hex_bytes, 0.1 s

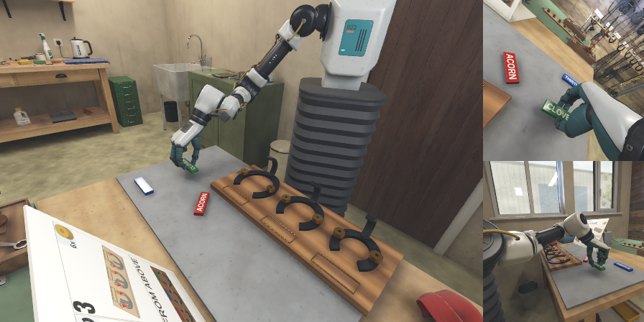R -158 393 654, 0 100 0, -75 0 -66, 21, tips 15 28 124, 24 64 125, 6 65 125, -10 40 61, -21 40 55. Base. Camera 447, 2 50 87, 100 -5 0

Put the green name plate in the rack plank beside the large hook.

9687B87BD7FF7FE7F3EE98008008008008008008008008008018067ED7FB7FE7F3800800800
